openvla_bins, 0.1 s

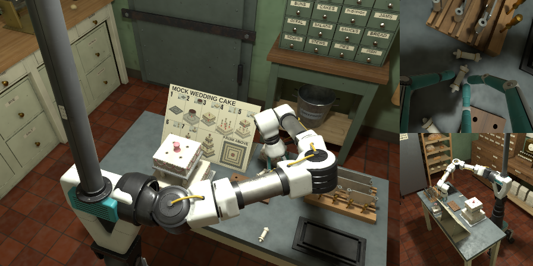R 355 187 1295, 39 78 48, -49 62 -61, 19, tips 0 -31 200, 7 4 200, -8 4 200. Base. Camera 1098, -3 -71 -70

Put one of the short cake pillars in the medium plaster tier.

128 132 132 128 128 128 28 128 128 128 128 128 128 128 128 128 128 128 128
